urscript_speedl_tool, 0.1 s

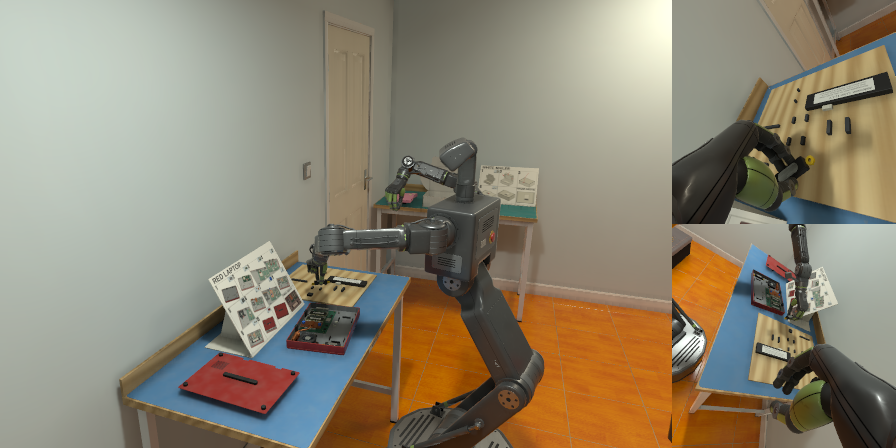R 286 561 2151, 0 100 0, -68 0 -73, 14, tips 15 32 124, 24 62 126, 7 62 125, -10 40 66, -21 39 60. L -68 781 1799, -3 99 10, 22 10 -97, 13, tips 15 -31 124, 24 -60 125, 6 -59 125, -10 -42 56, -22 -42 51. Base. Camera 877, 0 29 96, 100 0 0

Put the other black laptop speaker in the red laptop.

speedl(in_tool([0.000, 0.000, 0.000, 0.00, 0.00, 0.00]), a=5) # right
rq_move(216) # right
set_thumb([0.000, 0.000, 0.000]) # right
set_index([0.000, 0.000, 0.000]) # right
set_middle([0.000, 0.000, 0.000]) # right
set_ring([0.000, 0.000, 0.000]) # right
set_little([0.000, 0.000, 0.000]) # right
speedl(in_tool([0.092, 0.196, -0.025, 0.22, 0.03, 0.47]), a=5) # left
rq_move(255) # left
set_thumb([0.000, 0.000, 0.000]) # left
set_index([0.000, 0.000, 0.000]) # left
set_middle([0.000, 0.000, 0.000]) # left
set_ring([0.000, 0.000, 0.000]) # left
set_little([0.000, 0.000, 0.000]) # left
set_base([0.000, 0.000, 0.00])
